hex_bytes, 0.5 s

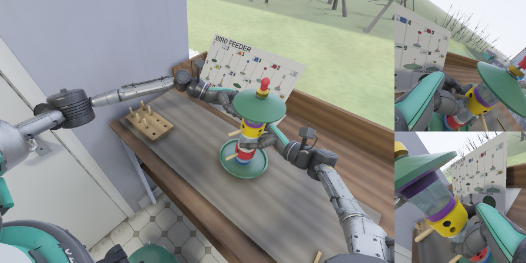R 147 462 392, -89 40 23, 24 0 97, 42, tips 15 12 124, 22 68 124, 6 71 124, -10 43 56, -22 42 51. L 135 407 431, 50 38 -78, -83 -6 -56, 0, tips 20 -39 124, 20 -60 126, 6 -45 68, -10 -40 66, -21 -39 60. Base. Camera 1538, -1 74 67, 100 1 0

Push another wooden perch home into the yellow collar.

7E57AE7C0800800800B688008008008008008008008008008008008008008008006F581E5727F078782AF9480385380F8017CC8058007FC7DF8008008008008008008008007FD
